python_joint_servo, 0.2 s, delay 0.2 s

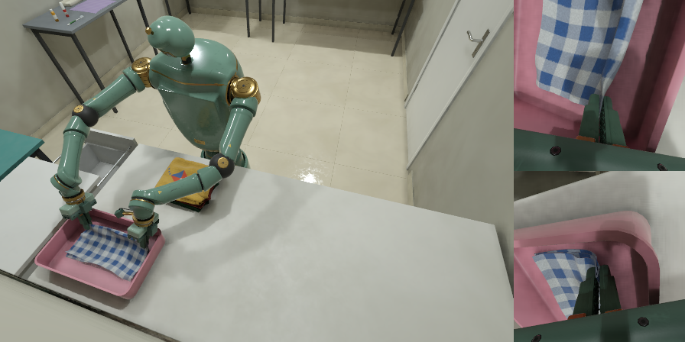R joints 91 26 -94 56 103 -66 -46, 705 -198 37, 34 17 -92, -93 -6 -36, 4. L joints 78 9 -66 56 76 -87 -19, 688 63 40, 36 -11 -92, -93 -5 -36, 4. Torso joints 262. Base. Camera 895 631 964, -57 -26 -78, -37 93 -3
right.servo_j([1.590, 0.455, -1.636, 0.984, 1.792, -1.147, -0.797])
right.gripper.move(0.004)
left.servo_j([1.369, 0.150, -1.160, 0.983, 1.329, -1.513, -0.338])
left.gripper.move(0.004)
torso.move(0.262)
base.move(0.000, 0.000, 0.000)

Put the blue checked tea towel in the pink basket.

right.servo_j([1.589, 0.430, -1.626, 0.933, 1.833, -1.185, -0.821])
right.gripper.move(0.017)
left.servo_j([1.380, 0.126, -1.150, 0.926, 1.362, -1.529, -0.367])
left.gripper.move(0.021)
